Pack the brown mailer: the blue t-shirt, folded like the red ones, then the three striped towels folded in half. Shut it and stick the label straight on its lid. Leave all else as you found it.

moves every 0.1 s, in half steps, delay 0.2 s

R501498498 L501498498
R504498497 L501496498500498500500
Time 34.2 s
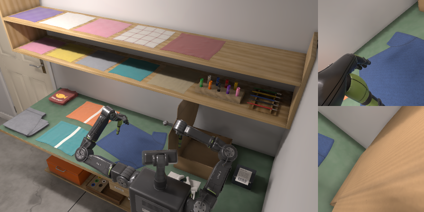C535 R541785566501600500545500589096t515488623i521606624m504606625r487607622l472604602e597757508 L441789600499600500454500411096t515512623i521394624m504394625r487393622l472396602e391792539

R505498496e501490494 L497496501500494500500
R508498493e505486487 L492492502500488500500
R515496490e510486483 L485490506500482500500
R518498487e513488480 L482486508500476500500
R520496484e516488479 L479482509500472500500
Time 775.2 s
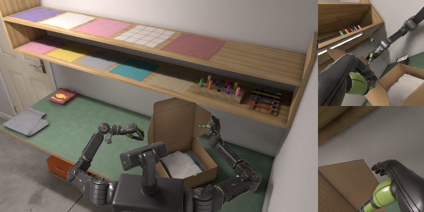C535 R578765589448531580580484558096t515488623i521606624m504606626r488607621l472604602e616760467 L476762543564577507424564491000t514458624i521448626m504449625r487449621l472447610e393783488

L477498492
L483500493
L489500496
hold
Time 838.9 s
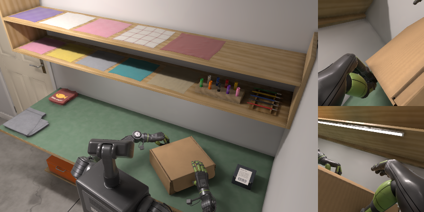C535 R555804519476537590500408538096t513483621i521605624m504606625r488607622l472603603e560799394 L516817590564577507424564492000t513461623i521454624m504451624r488449622l472447609e415796533

R491484509516500509500 Lt501496499
R491484509517500507500t506507502 Li502493502
R490484510517500507500t506507502
R490484510517500507500
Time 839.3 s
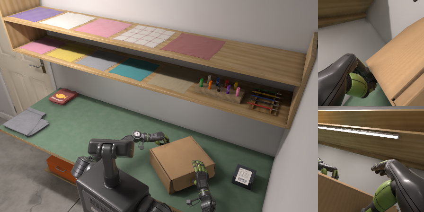C535 R555801519475530592503405532096t513485621i521605624m504606625r488607622l472603603e558801394 L516817590564577507424564492000t512462623i521454624m504451624r488449622l472447609e415796533

R491484509514502508500t507508502
R491488509512502507500
R491492509510500506500t507508502
R488494509 Lt500497498
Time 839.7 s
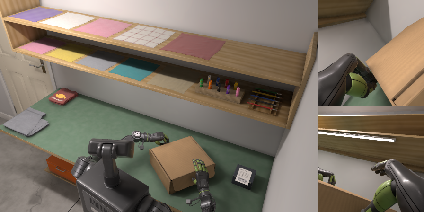C535 R555799519474525593506404527096t514484621i521605624m504606625r488607622l472603603e557802395 L516817590564577508424564492000t512461623i521454624m504451624r488449622l472447609e415796533

R488494509t507507502
hold
Lt501497499
hold
Rt508507502
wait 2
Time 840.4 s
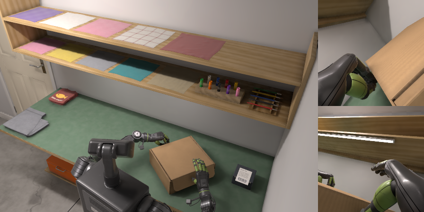C535 R555798519474524594506404526096t514485621i521605624m504606625r488607622l472603603e557803395 L516817590564577508424564492000t512462623i521455624m504451624r488449622l472447609e415796533

hold
Li502492502
Li502492502
Li502492502
R493496505
R493494501505502503500
R498492492503502502500t507506501
R503490483500500500500
R508490477498500499500
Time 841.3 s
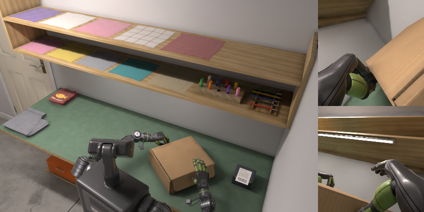C535 R555798518474524594506404526096t517488622i521605624m504606625r488607622l472603603e557802394 L516817590564577507424564492000t512462623i521454624m504451624r488449622l472447609e415796533

R511494472497500498500t503503501i500499501m500498500r500498500l499500500 Li502493501
R513500468493498496500t500502501 Li502494501
R512506466491494495500t496501502i500497501m500496500r500496500l500499501 Lt500497500i501495501
R511512467490492492500t494499501 Li501495501
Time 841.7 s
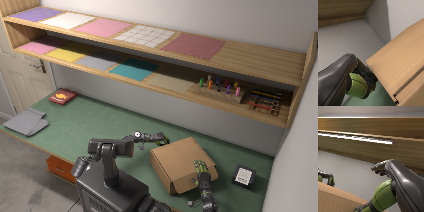C535 R558797513474528592504405530096t522493623i521604625m504605625r488605622l472602604e559798388 L516818589564577506424564492000t512461622i522452625m504451624r488449622l472447609e415796533

R509516471490494490500t494501501i500497500m500495500r500496500l500498501 Lt501497500i501495501
R504518480489494491500t497509501i500499500m500499500r500497500 Lt501497499i501495501
R501520487490492492500t498504500i500499499m500495500r500495500 Li501495501
R500522491490492492500i500502499m500496500l500499501 Lt501497499i501495501
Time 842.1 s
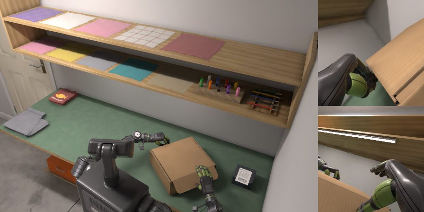C535 R559801507471537589496407537089t516494625i521597627m504601625r488601622l472600604e563791384 L516818589564577506424564492000t512460623i522453625m504451625r488449622l472447609e415796533

R499528493490492492500t499501499i500498498m500495500r500495500 Li501495501
R497526496492494493500t500501500i500502499m500499500r500498500l500497502
R497524496494496494500t500510501m500498500r500498500l500497502 Li501496501
R499516497496496495500t500502500i500501499m500497500r500498500l500497501
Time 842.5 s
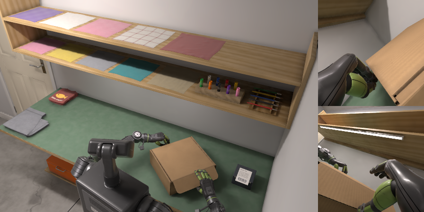C535 R559807506469544584489410543082t515498625i521594627m504596625r488596622l472598606e565788385 L516818589564577506424564492000t512460623i522453625m504451625r488449622l472447609e415796533

R499510497l500498501
R498504499498498499500i500498499
Rt500503500m500499500
Rt501516500i500493501m500495500
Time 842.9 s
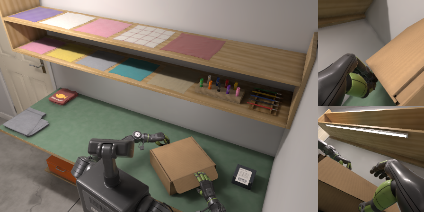C535 R559810505468547583486412545078t515501625i521595626m504594625r488594622l473594607e566788386 L516818589564577506424564492000t512460623i522453625m504451625r488449622l472447609e415796533

Rt500499500i500499500m500499500 Lt501496499
hold
R496498503m500502500
R492500510t500497499i500500499r500499500l500499500
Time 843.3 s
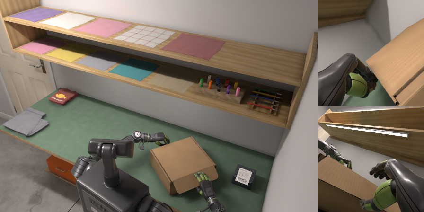C535 R559810506468547582486412545073t515504625i521592626m504592625r488594622l472595607e566788386 L516818589564577506424564492000t512460623i522453625m504450625r488449622l472447609e415796533

R489502519i500499500
R487502523t500499500m500499500r500498500
R490502517t500501500r500499500l500499501
R492500510i500499500l500497501
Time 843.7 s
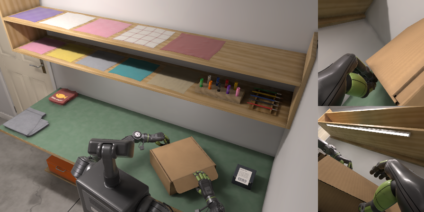C535 R558811509468547582486412545076t515501624i521592625m504592625r488593622l473594607e566790389 L516818589564577506424564492000t512460623i522453625m504450625r488449622l472447609e415796533

R496496503l500498501
R498488499498500499500t500501500r500498500
R500478496497500498500t500506501i500497501m500498500r500494500l500497501
R498470495497500498500t501511501i500495501m500497500l500496501
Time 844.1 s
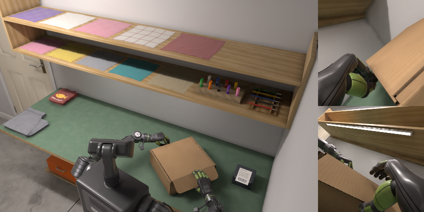C535 R557810511468547582486412545075t515502624i521591625m504592625r488592622l473592608e566790390 L516818589564577506424564492000t512460623i522453625m504450625r488449622l472447609e415796533

R498464495497500498500t501519500i500491501m500495500
R500462496495500497500t501520499i500490500m500494500r499500500l500501500
R499460497493500496500t501523496i500488499m500493499r500498500l500499500
R500456500493500496500t499488499i500503499m500499500r500499500l500499500
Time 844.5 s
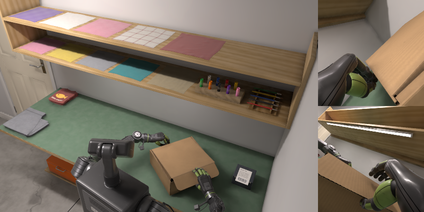C535 R557804510469551580484414548052t516518625i521583626m504587625r488587622l473589609e569784388 L516818589564577506424564492000t512460623i522453625m504450625r488449622l472447609e415796533

R497458501490500497500t499479500l500499500
R496458503490500497500t499479501i500506500m500501501r500499500l500499500
R497458501491502495500t500495500m500499500
R499458502491502495500m500500499r500497500l500497500
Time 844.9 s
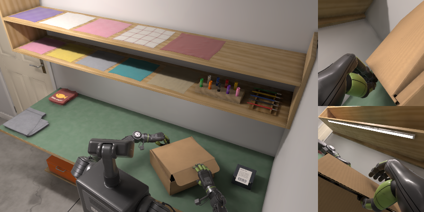C535 R557795510470557577482418554063t515507624i521585625m504585625r488586622l473588609e573776387 L516818589564577506424564492000t512460623i522453625m504450625r488449622l472447609e415796533

R495458504491500495500t500512500i500496500m500498500r500494500l500495500
R494458506493500496500t501521498i500491499m500496499
R496460507493500496500t502531495i500485498m500492499
R494460506491500495500t502525495
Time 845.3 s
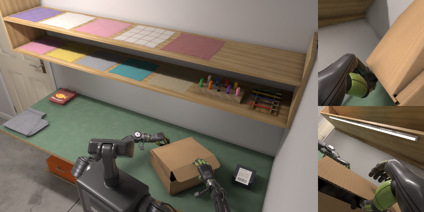C535 R556787511473563573479422559051t515516624i521580625m504583625r488581622l473582609e576767388 L516818589564577506424564492000t512460623i522453625m504450625r488449622l472447609e415796533

R495458509491500495500t499488502i500504501m500499501
R493458508493500496500t498477503i500507501m500500501r500498500l499498500
R492460510492500498500t498474503i500507501m500500501
R492460510490500497500t499493500i500499500m500497500r500497500l500497500
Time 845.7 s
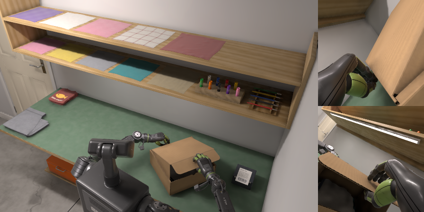C535 R555779513475568569476427564041t515522624i521576625m504578625r488579622l473581609e579757390 L516818589564577506424564492000t512460623i522453625m504450625r488449622l472447609e415796533

R491460511493500496500t500502500l500498500 Li500496500
R490460513493500496500t500503500i500500501m500501500r500495500l500495500
R490460513493500496500t501512499i500497500m500499500
R492460514493500496500t502521497i500491499m500496499
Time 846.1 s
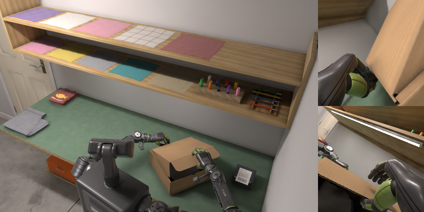C535 R554772516477573564475432569047t515514624i521576625m504576625r488576622l473578609e580747394 L516818589564577506424564492000t512460623i522453625m504450625r488449622l472447609e415796533

R490466513495500497500t503530492i500485496m500492498
R491470511497500498500t502524493i500488497
R493478508497500498500t499487503i500506501m500501501r500501500l500501500
R496486503t498476506
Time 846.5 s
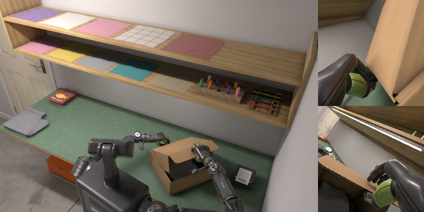C535 R553765519478577561473436572012t517540619i521564623m504570623r488573622l472575609e580738398 L516818589564577506424564492000t512460623i521452625m504450625r488449622l472447609e415796533

Rt498474506i500511503
Rt499492501i500503500
Rt500501500
hold
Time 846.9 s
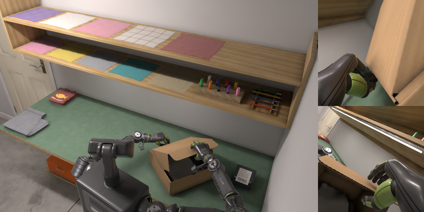C535 R552763519479577560473437573041t515517625i521574625m504573625r488574622l472576609e580735398 L516818589564577506424564492000t512460623i521452625m504450625r488449622l472447609e415796533

hold
hold
hold
R496498500
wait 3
R498496495t500503499i500501500
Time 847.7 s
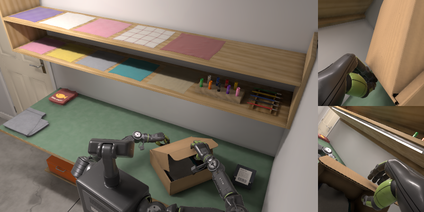C535 R552763519479577560473437572039t515520625i521573625m504573625r488574622l472576609e580735399 L516818589564577506424564492000t512460623i521452625m504450625r488449622l472447609e415796533

R498496492498498499500i500498500m500498500r500498500l500498500
R498498487497498498500t500508499
R498500483494498499500t500503500i500497500m500496500r500496500l500496500
R498500483494498499500i500497500
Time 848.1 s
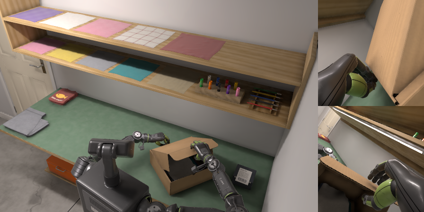C535 R552763518479578559472438573034t515523624i521572625m504572625r488572622l472574609e580735398 L516818589564577506424564492000t512460623i521452625m504450625r488449622l472447609e415796533

R499500486497496498500t500506499i500497500r500497500l500497500
R500508488t500501500m500498500l500498500
R500516491502500501500t500506499i500498500r500498500l500498500 Li501497500
R498522495505500503500t500505499i500498499m500497499
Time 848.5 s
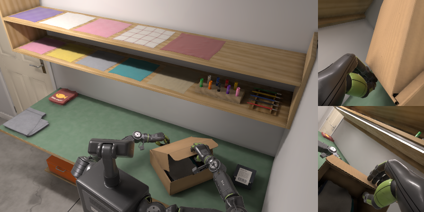C535 R553764515479580556470440574026t515528623i521569625m504569625r488569622l473571609e580735396 L516818589564577506424564492000t512460623i521452625m504450625r488449622l472447609e415796533

R499522497511500504500t500504500i500499500r500496500l500496500
R499522497515500506500t500502500i500498500m500498500r500497500
R499520497518500508500t500501500r500497500l500496500
R498520499518500508500t500494501i500500501m500501501r500502500l500502500
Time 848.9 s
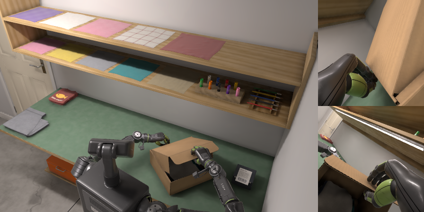C535 R552769515476575562472434570020t515532623i521567625m504567624r488566622l473568609e580743394 L516818589564577506424564492000t512460623i522452625m504450625r488449622l472447609e415796533

R497518501518500508500
R496516503518500508500
R495516502518500508500
R494516503517500510500
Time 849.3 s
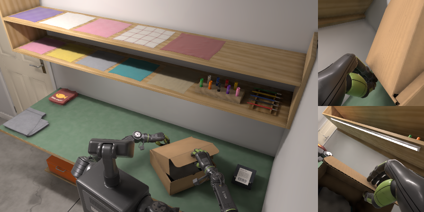C535 R552773516471564572477423559025t515527624i521567626m504568625r488567622l473569609e579758392 L516818589564577506424564492000t512460623i522452625m504450625r488449622l472447609e415796533

R495516504517500510500
R495514504518500508500
R493514505518500508500 Lt502496499i500497500
R492514507518500508500
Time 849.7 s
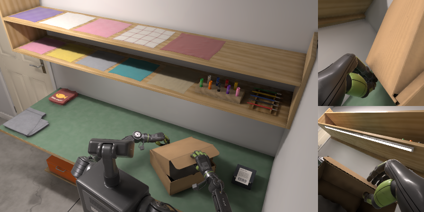C535 R552775517467551580483414548026t515526624i521568626m504568625r488567622l473569609e576772392 L516818589564577506424564492000t512460623i522452625m504450625r488449622l472447609e415796533

R493514508520500509500
R493512508520500509500
R493514508517500510500m500499500
R493510508516498509500
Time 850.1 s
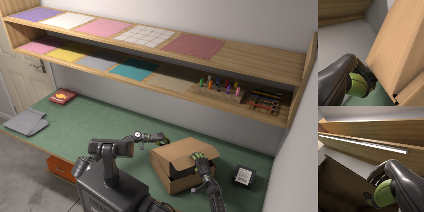C535 R551778519465536586489407535026t515526624i521568626m504568625r488567622l473569609e570785394 L516818589564577506424564492000t513460623i521452625m504450625r488449622l472447609e415796533

R494508506515498506500
R494506503511500504500
R496504503
R497500501502500501500
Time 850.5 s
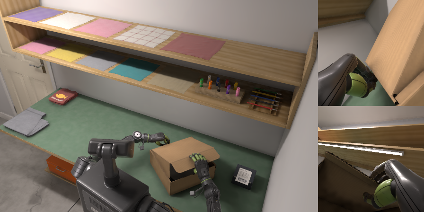C535 R550780520462525589494403525026t515526624i521567626m504567625r488567622l473569609e565793397 L516818589564577506424564492000t513460623i521452625m504450625r488449622l472447609e415796533

hold
hold
R502498492
R504496484
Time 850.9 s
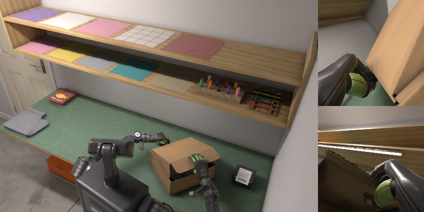C535 R550780520462524589494403524026t515526624i521567626m504567625r488567622l473569609e565794398 L516818589564577506424564492000t513460623i521452625m504450625r488449622l472447609e415796533

R509496471 Lt501497499i501497500
R516496459
R521496450
R524496445
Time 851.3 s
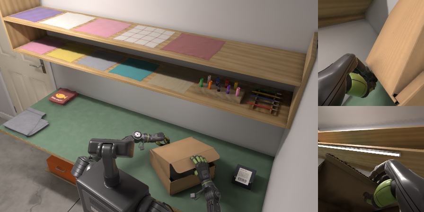C535 R552780515463524589494403524026t515526624i521567626m504567625r488567622l473569609e565792392 L516818589564577506424564492000t512460623i522452625m504450625r488449622l472447609e415796533

R523496446
R518496455e496486466
R512496470
R506498481i500499500r500498500l500498500
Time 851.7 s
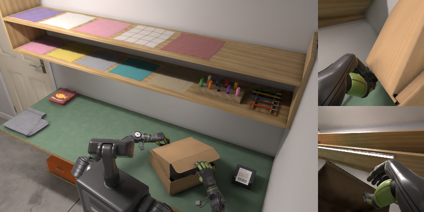C535 R558780504463524590494403524026t515526624i521567626m504567625r488567622l473569609e565787383 L516818589564577506424564492000t512460623i522452625m504450625r488449622l472447609e415796533

R503498490498502499500t500507499i500495499m500498499
R498498495496504495500t500504500i500495500m500495500r500495500l500495500
R498498495491510491500t500504500
R498500492488514489500t500504500i500498500m500499500r500495500l500495500
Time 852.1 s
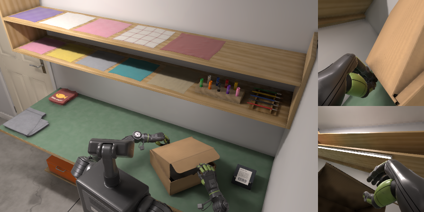C535 R559780501464526590493404525019t515530624i521564625m504565625r488565622l473567609e565786380 L516818589564577506424564492000t512460623i522452625m504450625r488449622l472447609e415796533

R498500492484518487500t501516495i500491497m500496498
R498500492482520483500t500503500i500494500m500495500r500495500l500495500
R498500492480520482500t499501501i500497501m500496501
R498500492480520482500i500499501m500497501r500495500l500495500
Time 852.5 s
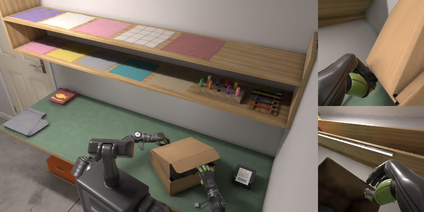C535 R560781500479539590488408537003t516540622i521557624m504560624r488560622l473562609e565780374 L516818589564577506424564492000t512460623i522452625m504450625r488449622l472447609e415796533

R498500492483522481500t500500501i500495500m500495500r500495500l500495500
R498500492483522481500t500504500i500494500m500494500r500495500l500495500
R498500492482520483500i500495500m500495500r500495500l500495500
R498500492480520482500t500504500m500496500l500497500
